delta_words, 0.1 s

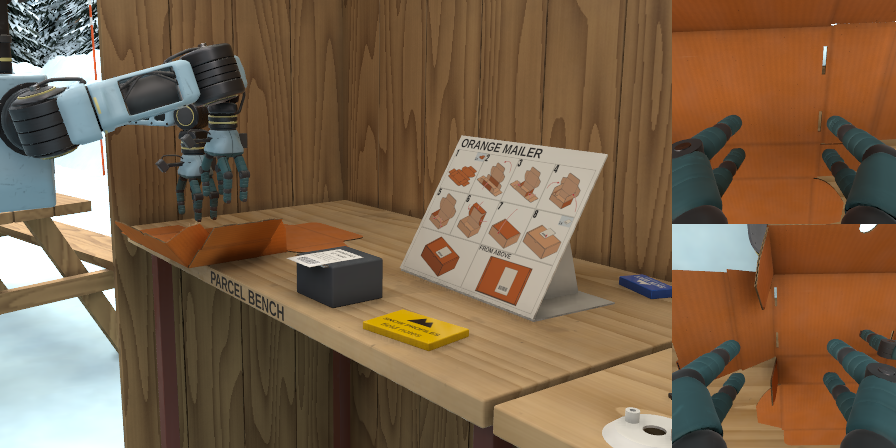R -236 284 1691, -1 100 0, -56 0 83, 81, tips 19 -49 131, 19 48 131, -19 48 131, -19 -49 131. L -320 352 1840, 1 100 0, -53 0 85, 79, tips 19 48 131, 19 -48 131, -19 -48 131, -19 48 131. Base. Camera 1289, 0 20 98, 100 0 0

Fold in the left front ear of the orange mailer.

R left 28 down 60 away 42 tipright 1 close 1t500500500i500500500m500500500r500500500 L left 50 up 30 away 5 tipaway 1 cw 21 open 1t500500500i500499500m500499500r500501500 B500500500
